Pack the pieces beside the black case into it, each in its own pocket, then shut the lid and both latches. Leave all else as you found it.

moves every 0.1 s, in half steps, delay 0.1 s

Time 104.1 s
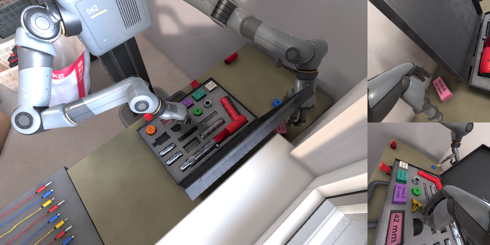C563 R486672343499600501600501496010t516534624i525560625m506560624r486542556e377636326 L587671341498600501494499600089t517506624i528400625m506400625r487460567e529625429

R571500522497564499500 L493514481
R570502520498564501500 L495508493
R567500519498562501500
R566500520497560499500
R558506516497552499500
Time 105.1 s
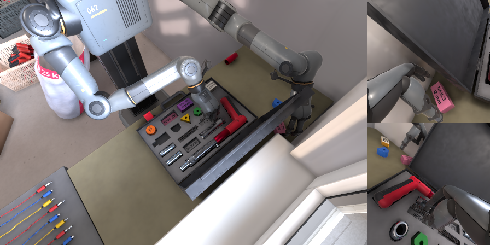C563 R514679351500600501561501421010t516534624i525560625m506560624r486542556e412647345 L586674337499600501493499600089t517506624i528400625m506400625r487460567e528625428

R498512501
R500506500
R500502500
Rt503515496r500501500
hold
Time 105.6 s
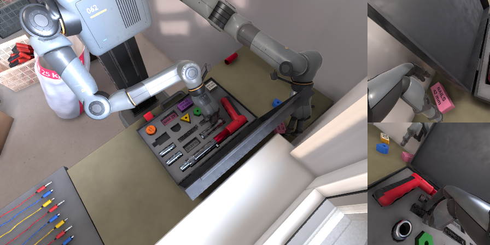C563 R514681350500600501561501421010t516533624i525560625m506560624r486542556e412647345 L585674337499600501493499600089t517506624i528400625m506400625r487460567e528625427

R498500501500502500500
hold
hold
L494512502
R498502501 L489524504
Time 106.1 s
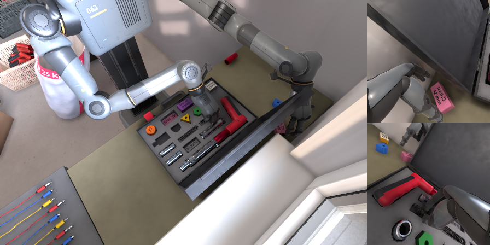C563 R514681351500600501560501420010t517533624i525559625m506560624r486543556e412647345 L585674337499600501493499600089t516506624i528400625m506400625r487460567e528626428

R498504501500502500500 L491534504
R498504501 L494536500t500498500i500502500m500503500
R500504500 L496534500t500495500i500504500m500505500
R500504500 L498526501m500505500
L500514500t500496500i500503500m500505500
